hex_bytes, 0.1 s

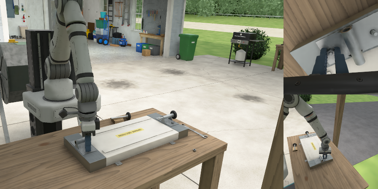R -182 502 855, 1 100 0, -29 0 96, 13. Base. Camera 563, 2 31 95, 100 -6 0

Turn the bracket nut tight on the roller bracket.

800800800800800800F3D800800800
